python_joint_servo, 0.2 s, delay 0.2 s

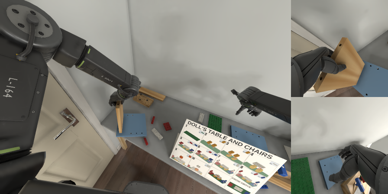R joints 83 58 -107 69 -128 71 -78, 565 -532 1004, -1 -5 -100, 26 -96 5, 64, tips 13 1 104, 17 78 105, 3 77 105, -11 78 102, -23 79 90. L joints 122 16 -147 108 -89 71 -28, 493 197 1070, 0 0 -100, -29 -96 0, 11, tips 20 -36 104, 18 -63 107, 3 -56 108, -11 -48 102, -23 -70 92. Torso joints 862. Base. Camera 135 8 1532, 68 8 -73, 12 -99 0
right.servo_j([1.443, 1.006, -1.868, 1.205, -2.234, 1.237, -1.367])
right.gripper.move(0.064)
right.move_thumb(0.013, 0.001, 0.104)
right.move_index(0.017, 0.078, 0.105)
right.move_middle(0.003, 0.077, 0.105)
right.move_ring(-0.011, 0.078, 0.102)
right.move_little(-0.023, 0.079, 0.090)
left.servo_j([2.131, 0.272, -2.560, 1.889, -1.560, 1.245, -0.488])
left.gripper.move(0.011)
left.move_thumb(0.020, -0.036, 0.104)
left.move_index(0.018, -0.063, 0.107)
left.move_middle(0.003, -0.056, 0.108)
left.move_ring(-0.011, -0.048, 0.102)
left.move_little(-0.023, -0.070, 0.092)
torso.move(0.862)
base.move(0.000, 0.000, 0.000)

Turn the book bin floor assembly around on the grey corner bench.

right.servo_j([1.443, 1.007, -1.868, 1.207, -2.235, 1.236, -1.365])
right.move_thumb(0.012, 0.001, 0.104)
right.move_middle(0.003, 0.078, 0.105)
left.servo_j([2.139, 0.351, -2.551, 1.946, -1.802, 1.159, -0.684])
left.gripper.move(0.000)
left.move_thumb(0.018, -0.067, 0.085)
left.move_index(0.018, -0.048, 0.104)
left.move_middle(0.004, -0.044, 0.103)
left.move_ring(-0.010, -0.044, 0.100)
